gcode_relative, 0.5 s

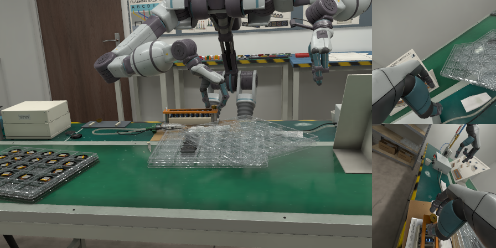R 498 80 87, 2 -1 -100, 16 99 -1, 33, tips 21 32 153, 34 84 154, 9 86 154. L 580 480 208, 1 0 -100, -98 -17 -1, 30, tips 22 -23 153, 22 -93 155, 9 -54 92. Base. Camera 1962 519 441, -90 -35 -27, -34 94 -6

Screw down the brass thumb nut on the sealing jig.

T1 G91 G1 X0.6 Y0.2 Z0.4 A-0.3 B-0.1 C49.8 S26.4
T1 M100 (thumb) 0.6 5.3 1.0
T1 M100 (index) 0.2 -4.7 0.8
T1 M100 (middle) 0.3 -5.8 0.5
T2 G91 G1 X0.0 Y0.0 Z0.0 A0.0 B0.0 C0.0 S30.1
